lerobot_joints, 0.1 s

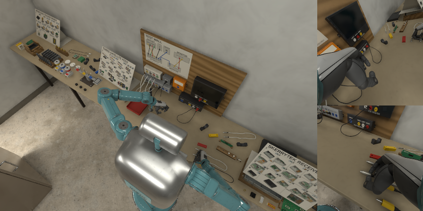R joints 16 61 -67 117 -5 -31 96, 324 -177 -3, -2 45 -89, 100 5 0, 1, tips 18 34 106, 18 57 108, 7 43 74. L joints 85 70 -99 122 74 -37 28, 413 204 183, -14 -22 -97, -85 53 0, 10, tips 17 -29 106, 17 -66 108, 7 -44 74. Torso joints 366. Base. Camera -205 -163 1418, 45 29 -84, 55 -83 1
{"right_j1.pos": 16.3, "right_j2.pos": 60.7, "right_j3.pos": -67.3, "right_j4.pos": 117.3, "right_j5.pos": -5.2, "right_j6.pos": -30.6, "right_j7.pos": 95.9, "right_grip.pos": 1, "right_thumb_x.pos": 17.5, "right_thumb_y.pos": 34.0, "right_thumb_z.pos": 106.3, "right_index_x.pos": 18.4, "right_index_y.pos": 57.4, "right_index_z.pos": 108.1, "right_middle_x.pos": 6.6, "right_middle_y.pos": 43.3, "right_middle_z.pos": 73.7, "left_j1.pos": 85.3, "left_j2.pos": 70.1, "left_j3.pos": -99.4, "left_j4.pos": 122.0, "left_j5.pos": 74.3, "left_j6.pos": -36.9, "left_j7.pos": 28.3, "left_grip.pos": 11, "left_thumb_x.pos": 17.3, "left_thumb_y.pos": -29.2, "left_thumb_z.pos": 106.2, "left_index_x.pos": 17.5, "left_index_y.pos": -65.5, "left_index_z.pos": 107.6, "left_middle_x.pos": 6.6, "left_middle_y.pos": -43.8, "left_middle_z.pos": 73.8, "t1.pos": 365.6, "forward.pos": 0.0, "left.pos": 0.0, "turn_left.pos": 0.0}

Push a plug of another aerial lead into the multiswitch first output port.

{"right_j1.pos": 16.2, "right_j2.pos": 60.6, "right_j3.pos": -67.3, "right_j4.pos": 117.2, "right_j5.pos": -5.2, "right_j6.pos": -30.6, "right_j7.pos": 95.9, "right_grip.pos": 0, "right_thumb_x.pos": 19.1, "right_thumb_y.pos": 46.4, "right_thumb_z.pos": 99.2, "right_index_x.pos": 20.9, "right_index_y.pos": 45.3, "right_index_z.pos": 100.0, "right_middle_x.pos": 6.6, "right_middle_y.pos": 43.3, "right_middle_z.pos": 71.2, "left_j1.pos": 85.3, "left_j2.pos": 70.1, "left_j3.pos": -99.3, "left_j4.pos": 122.0, "left_j5.pos": 74.3, "left_j6.pos": -36.9, "left_j7.pos": 28.4, "left_grip.pos": 11, "left_thumb_x.pos": 17.3, "left_thumb_y.pos": -29.2, "left_thumb_z.pos": 106.2, "left_index_x.pos": 17.4, "left_index_y.pos": -64.9, "left_index_z.pos": 107.7, "left_middle_x.pos": 6.6, "left_middle_y.pos": -43.8, "left_middle_z.pos": 74.0, "t1.pos": 365.5, "forward.pos": 0.0, "left.pos": 0.1, "turn_left.pos": 0.0}
